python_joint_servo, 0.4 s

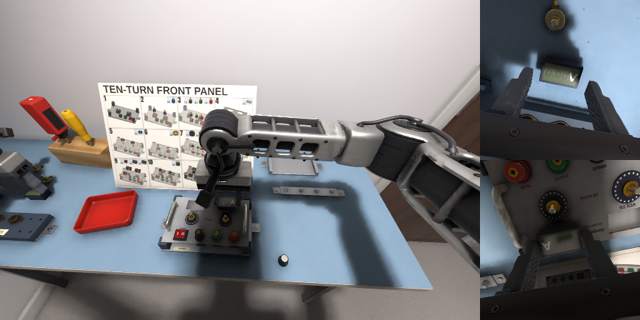R joints 75 10 -86 99 -105 94 91, 367 33 73, 0 0 -100, 6 100 0, 48. L joints 95 71 -119 57 -75 71 -17, 420 594 47, 0 0 -100, -1 -100 0, 63. Torso joints 443. Base. Head 0 46. Camera 121 0 468, 70 0 -72, 0 -100 0
right.servo_j([1.303, 0.170, -1.503, 1.721, -1.831, 1.633, 1.591])
right.gripper.move(0.048)
left.servo_j([1.656, 1.238, -2.080, 1.002, -1.306, 1.233, -0.300])
left.gripper.move(0.063)
torso.move(0.443)
base.move(0.000, 0.000, 0.000)
head.move(0.002, 0.798)

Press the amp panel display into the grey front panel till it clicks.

right.servo_j([1.297, 0.171, -1.509, 1.714, -1.838, 1.626, 1.584])
right.gripper.move(0.038)
